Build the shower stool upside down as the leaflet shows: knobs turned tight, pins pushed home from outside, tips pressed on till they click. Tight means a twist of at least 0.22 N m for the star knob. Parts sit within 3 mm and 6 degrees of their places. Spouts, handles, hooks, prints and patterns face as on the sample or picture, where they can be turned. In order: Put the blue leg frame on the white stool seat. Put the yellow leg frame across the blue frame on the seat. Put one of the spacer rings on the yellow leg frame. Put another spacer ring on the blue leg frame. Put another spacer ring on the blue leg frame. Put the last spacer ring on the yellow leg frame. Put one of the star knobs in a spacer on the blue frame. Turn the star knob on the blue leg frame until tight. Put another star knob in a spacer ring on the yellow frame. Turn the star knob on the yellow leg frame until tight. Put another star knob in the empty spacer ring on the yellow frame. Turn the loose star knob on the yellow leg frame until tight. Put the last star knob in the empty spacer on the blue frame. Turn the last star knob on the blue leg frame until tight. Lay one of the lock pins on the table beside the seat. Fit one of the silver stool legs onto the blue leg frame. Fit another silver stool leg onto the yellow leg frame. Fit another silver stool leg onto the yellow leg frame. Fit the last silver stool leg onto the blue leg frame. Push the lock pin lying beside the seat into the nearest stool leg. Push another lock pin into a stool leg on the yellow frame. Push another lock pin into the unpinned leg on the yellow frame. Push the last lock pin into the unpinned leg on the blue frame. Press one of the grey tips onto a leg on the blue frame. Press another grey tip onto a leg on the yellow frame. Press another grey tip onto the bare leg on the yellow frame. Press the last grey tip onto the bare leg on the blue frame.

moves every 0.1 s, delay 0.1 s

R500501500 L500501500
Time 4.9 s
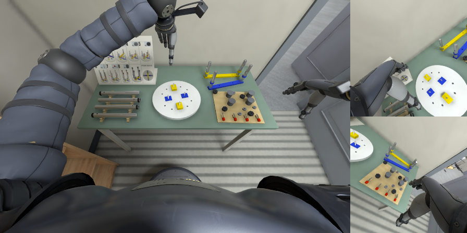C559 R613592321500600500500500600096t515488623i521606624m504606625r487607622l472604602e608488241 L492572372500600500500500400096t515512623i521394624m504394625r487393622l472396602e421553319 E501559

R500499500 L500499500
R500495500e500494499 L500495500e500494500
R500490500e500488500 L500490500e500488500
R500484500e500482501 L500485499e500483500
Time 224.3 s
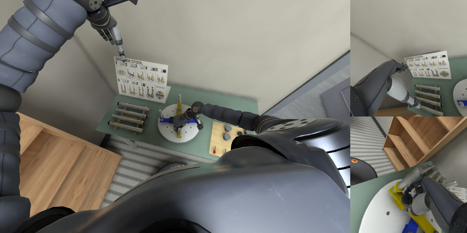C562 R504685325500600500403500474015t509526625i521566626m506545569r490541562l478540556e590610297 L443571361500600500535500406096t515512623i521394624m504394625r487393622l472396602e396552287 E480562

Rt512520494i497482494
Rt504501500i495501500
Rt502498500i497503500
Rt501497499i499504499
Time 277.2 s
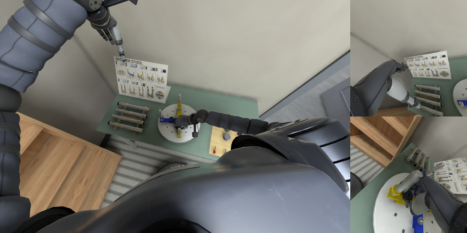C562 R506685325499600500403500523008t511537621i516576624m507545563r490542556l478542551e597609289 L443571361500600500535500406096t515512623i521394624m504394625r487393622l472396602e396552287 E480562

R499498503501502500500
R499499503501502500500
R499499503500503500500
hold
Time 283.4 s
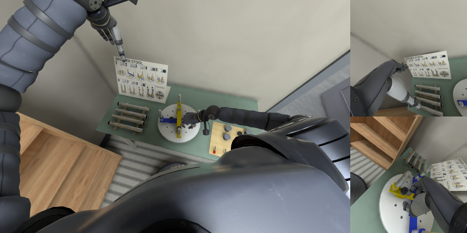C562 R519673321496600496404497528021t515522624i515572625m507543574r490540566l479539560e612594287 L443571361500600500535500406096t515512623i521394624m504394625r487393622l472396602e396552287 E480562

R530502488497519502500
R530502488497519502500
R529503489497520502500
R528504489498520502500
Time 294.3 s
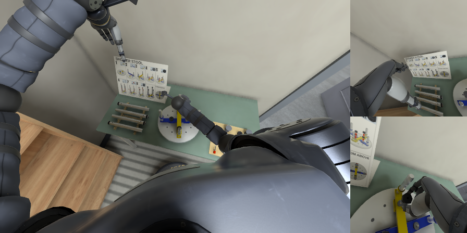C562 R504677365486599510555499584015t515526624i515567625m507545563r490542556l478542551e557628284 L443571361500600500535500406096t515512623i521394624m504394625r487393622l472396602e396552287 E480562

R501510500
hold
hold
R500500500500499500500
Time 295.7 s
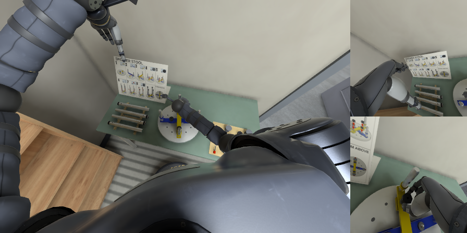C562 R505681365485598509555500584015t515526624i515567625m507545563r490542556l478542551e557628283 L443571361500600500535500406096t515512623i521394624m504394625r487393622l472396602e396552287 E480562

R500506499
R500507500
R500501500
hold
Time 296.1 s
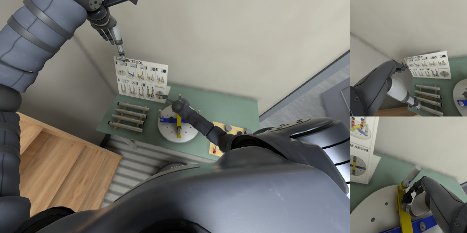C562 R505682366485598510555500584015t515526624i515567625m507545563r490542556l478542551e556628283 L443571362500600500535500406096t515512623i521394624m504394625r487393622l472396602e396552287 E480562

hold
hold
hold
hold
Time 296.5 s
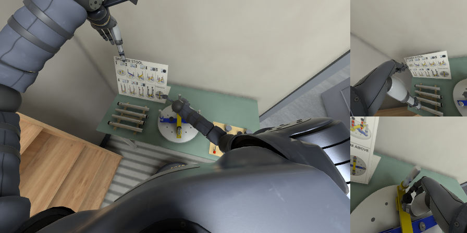C562 R505682365485598510555500584015t515526624i515567625m507545563r490542556l478542551e556628283 L443571361500600500535500406096t515512623i521394624m504394625r487393622l472396602e396552287 E480562

R499499499
R498497498500500499500
R499497498
R499499499
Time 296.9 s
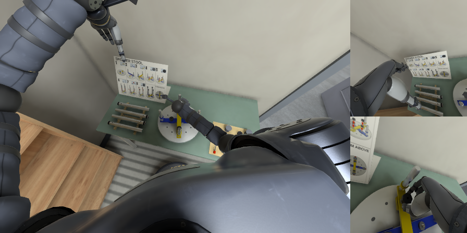C562 R504681365486598509555500584015t515526624i515567625m507545563r490542556l478542551e556628283 L443571361500600500535500406096t515512623i521394624m504394625r487393622l472396602e396552287 E480562

hold
hold
R500501500
R500503500
R500505500
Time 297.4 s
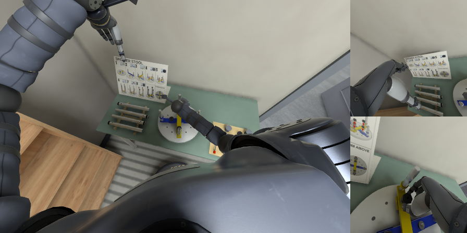C562 R504681365486599510555500584015t515526624i515567625m507545563r490542556l478542551e556628283 L443571361500600500535500406096t515512623i521394624m504394625r487393622l472396602e396552287 E480562

R500507500
R500507500500500501500
R500501500500500500500
hold
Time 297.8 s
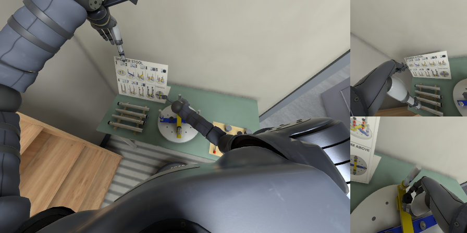C562 R504682365485598510555500584015t515526624i515567625m507545563r490542556l478542551e556628283 L443571362500600500535500406096t515512623i521394624m504394625r487393622l472396602e396552287 E480562

hold
hold
hold
hold
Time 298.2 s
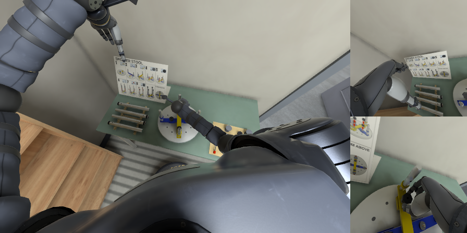C562 R504682365486598510555500584015t515526624i515567625m507545563r490542556l478542551e556628283 L443571361500600500535500406096t515512623i521394624m504394625r487393622l472396602e396552287 E480562

R503498500
R504496501499500501500
R504497501
hold
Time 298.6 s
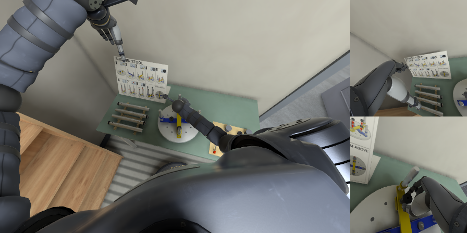C562 R505681365485598509555501584015t515526624i515567625m507545563r490542556l478542551e557628283 L443571361500600500535500406096t515512623i521394624m504394625r487393622l472396602e396552287 E480562

hold
hold
R500502500
R500504500
R499506500
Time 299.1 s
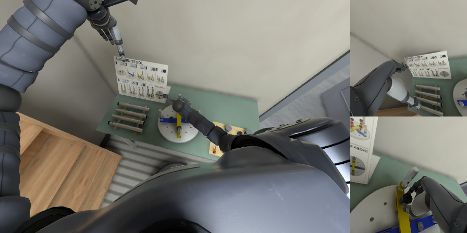C562 R505681365485598509555501584015t515526624i515567625m507545563r490542556l478542551e557628283 L443571361500600500535500406096t515512623i521394624m504394625r487393622l472396602e396552287 E480562

R499507500501500499500
R499507500
R500501500500500500500
hold
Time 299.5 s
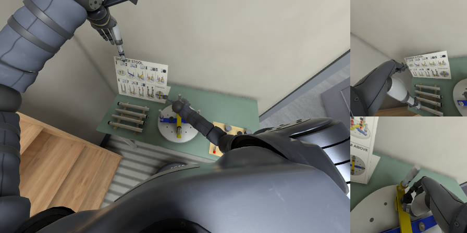C562 R505682366486598510555499584015t515526624i515567625m507545563r490542556l478542551e556628283 L443571362500600500535500406096t515512623i521394624m504394625r487393622l472396602e396552288 E480562

hold
R500501500
R500501499
hold
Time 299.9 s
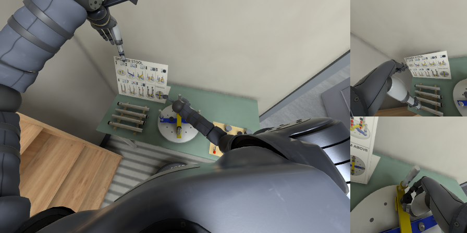C562 R505682365485598510555500584015t515526624i515567625m507545563r490542556l478542551e557628283 L443571361500600500535500406096t515512623i521394624m504394625r487393622l472396602e396552287 E480562

hold
R498499500
R497497500
R497497500
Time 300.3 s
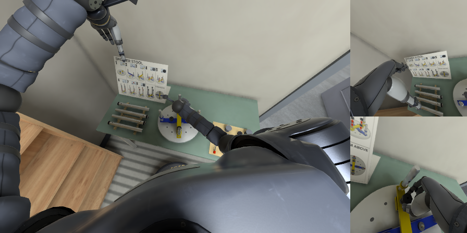C562 R505682365485598510555500584015t515526624i515567625m507545563r490542556l478542551e556628283 L443571361500600500535500406096t515512623i521394624m504394625r487393622l472396602e396552287 E480562

hold
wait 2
R500502501
R500505501
R500507500
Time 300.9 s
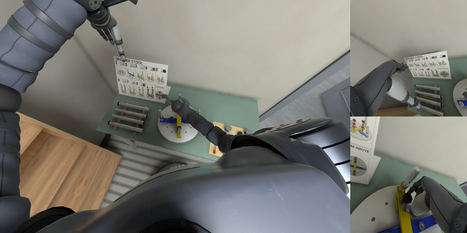C562 R504681365485598510555500584015t515526624i515567625m507545563r490542556l478542551e556628283 L443571361500600500535500406096t515512623i521394624m504394625r487393622l472396602e396552287 E480562

R500507500500499500500
R501507500
R500498500500500500500
R500496500
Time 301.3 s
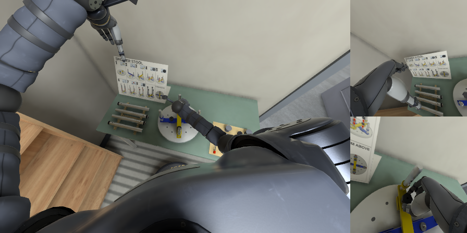C562 R504684365485598509554500584015t515526624i515567625m507545563r490542556l478542551e556628283 L443571361500600500535500406096t515512623i521394624m504394625r487393622l472396602e396552287 E480562

hold
hold
hold
hold
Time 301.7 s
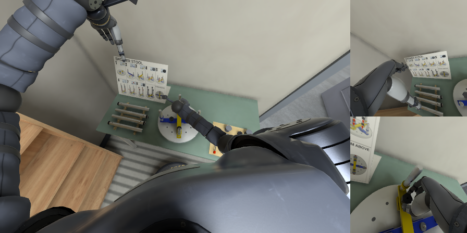C562 R504682365485598509554500584015t514526624i515567625m507545563r490542556l478542551e556628282 L443571361500600500535500406096t515512623i521394624m504394625r487393622l472396602e396552287 E480562

R501499500
R501496500
R503496499
R505499498
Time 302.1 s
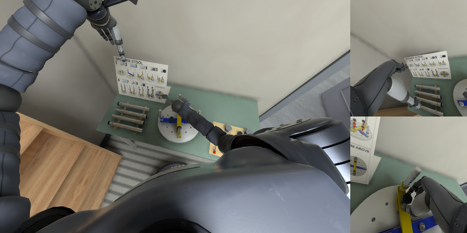C562 R504681365485598509554500584015t514526624i515567625m507545563r490542556l478542551e556628282 L443571361500600500535500406096t515512623i521394624m504394625r487393622l472396602e396552287 E480562

R505501498
R502501500
hold
hold
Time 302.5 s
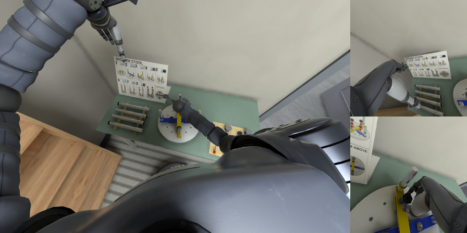C562 R506681365485598509554500584015t514526624i515567625m507545563r490542556l478542551e557628282 L443571361500600500535500406096t515512623i521394624m504394625r487393622l472396602e396552287 E480562

hold
R500503499
R500506499
R500507500t504520494r500501500
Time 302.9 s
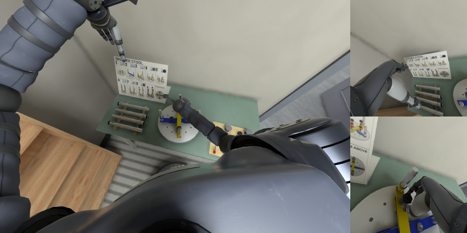C562 R506681365485598509554500584015t514526624i515567625m507545563r490542556l478542551e557628282 L443571361500600500535500406096t515512623i521394624m504394625r487393622l472396602e396552287 E480562

R499507500
R499507500500501500500
R500500500500500500500
R500500500
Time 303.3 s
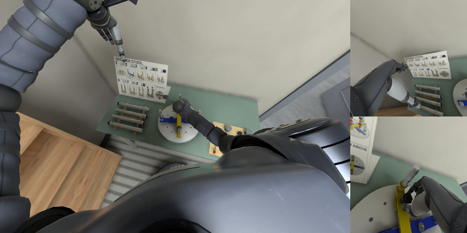C562 R506682366485598510555500584015t515526624i515567625m507545563r490543556l478542551e557628282 L443571362500600500535500406096t515512623i521394624m504394625r487393622l472396602e396552287 E480562

hold
hold
hold
hold
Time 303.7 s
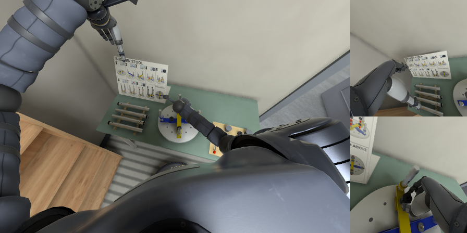C562 R506682365485598510554500584015t516526624i515567625m507545563r490543556l478542551e557628282 L443571361500600500535500406096t515512623i521394624m504394625r487393622l472396602e396552287 E480562

R498498499t501519494
R496496498499501500500
R497497498
R499499499500500500500
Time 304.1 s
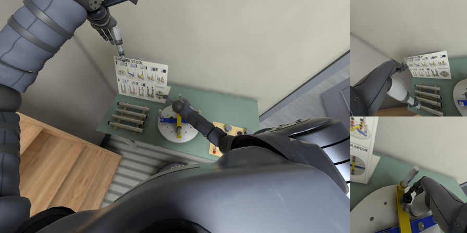C562 R505681364485599509555501584015t516526624i515567625m507545563r490543556l478542551e556628282 L443571361500600500535500406096t515512623i521394624m504394625r487393622l472396602e396552287 E480562

hold
hold
hold
R500504500
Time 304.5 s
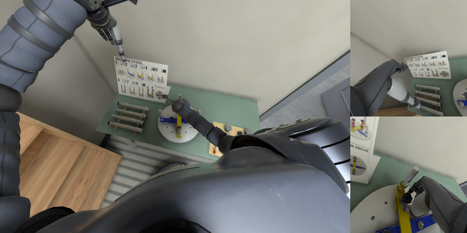C562 R505681364485599509555500584015t516526624i515567625m507545563r490543556l478542551e556629282 L443571361500600500535500406096t515512623i521394624m504394625r487393622l472396602e396552287 E480562

R500506500
R500507500
R500506500
R500501500
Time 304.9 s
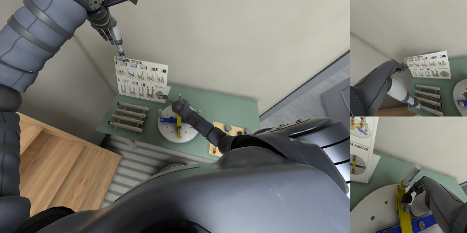C562 R505682365485598509555500584015t515526624i515567625m507545563r490543556l478542551e556629282 L443571361500600500535500406096t515512623i521394624m504394625r487393622l472396602e396552287 E480562

hold
hold
hold
hold
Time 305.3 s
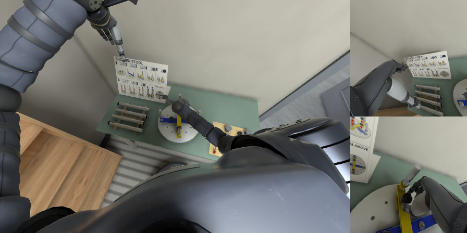C562 R505682364485599509555500584015t515526624i515567625m507545563r490543556l478542551e556629282 L443571361500600500535500406096t515512623i521394624m504394625r487393622l472396602e396552287 E480562

hold
R500498502t500519495
R500496504
hold
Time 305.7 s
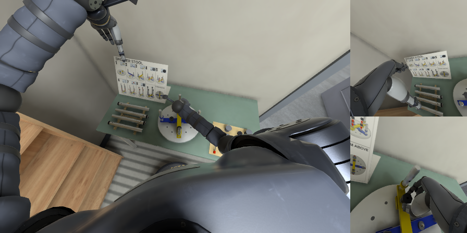C562 R505681365485599509555500584015t514526624i515567625m507545563r490543556l478542551e556628282 L443571361500600500535500406096t515512623i521394624m504394625r487393622l472396602e396552287 E480562

hold
Rt503520494
hold
hold
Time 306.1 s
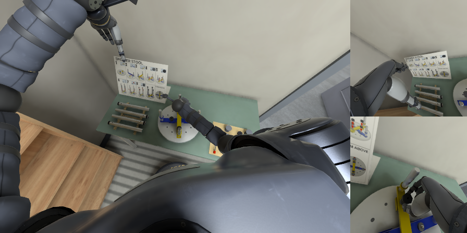C562 R505681366485599509555500584015t513526624i515567625m507545563r490543556l478542551e556628282 L443571361500600500535500406096t515512623i521394624m504394625r487393622l472396602e396552287 E480562

R500503500501500500500
R500505500
R500507499
R500507500
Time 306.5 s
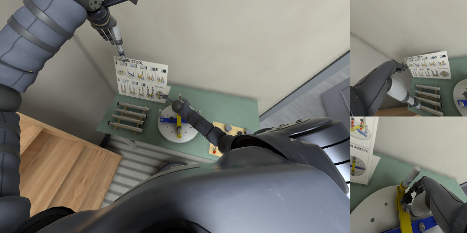C562 R505682365485598510555500584015t514526624i515567625m507545563r490543556l478542551e556628282 L443571361500600500535500406096t515512623i521394624m504394625r487393622l472396602e396552287 E480562

R500501500
Rt503519495
hold
hold
